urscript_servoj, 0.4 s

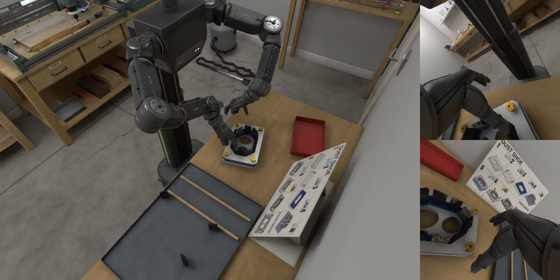R joints 84 43 -125 126 23 -73 113, 428 -148 981, 0 0 -100, 99 -11 0, 81, tips 13 -11 103, 20 89 104, 5 89 105, -8 33 56, -18 33 50. L joints 78 26 -109 95 117 -65 -94, 363 34 981, -1 0 -100, 87 48 0, 81, tips 13 11 103, 20 -89 104, 5 -90 105, -8 -33 56, -18 -33 50. Torso joints 886. Base. Camera 823 -736 1873, -41 48 -78, 80 59 -5
servoj([1.4735, 0.7496, -2.1787, 2.2001, 0.3964, -1.2714, 1.9751]) # right
rq_move(0) # right
set_thumb([0.013, -0.011, 0.103]) # right
set_index([0.020, 0.089, 0.104]) # right
set_middle([0.005, 0.089, 0.105]) # right
set_ring([-0.008, 0.033, 0.056]) # right
set_little([-0.018, 0.033, 0.050]) # right
servoj([1.3591, 0.4474, -1.8950, 1.6554, 2.0370, -1.1313, -1.6435]) # left
rq_move(0) # left
set_thumb([0.013, 0.011, 0.103]) # left
set_index([0.020, -0.089, 0.104]) # left
set_middle([0.005, -0.090, 0.105]) # left
set_ring([-0.008, -0.033, 0.056]) # left
set_little([-0.018, -0.033, 0.050]) # left
set_torso([0.886])
set_base([0.000, 0.000, 0.0000])

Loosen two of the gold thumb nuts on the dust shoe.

servoj([1.4239, 0.7310, -2.1872, 2.1522, 0.3514, -1.2516, 1.9918]) # right
rq_move(44) # right
set_thumb([0.013, 0.000, 0.104]) # right
set_index([0.020, 0.075, 0.105]) # right
set_middle([0.005, 0.078, 0.105]) # right
set_ring([-0.009, 0.033, 0.056]) # right
set_little([-0.018, 0.033, 0.051]) # right
servoj([1.3184, 0.4306, -1.9042, 1.6110, 2.0183, -1.1165, -1.6723]) # left
rq_move(44) # left
set_thumb([0.013, 0.000, 0.104]) # left
set_index([0.020, -0.075, 0.105]) # left
set_middle([0.005, -0.079, 0.105]) # left
set_ring([-0.009, -0.033, 0.056]) # left
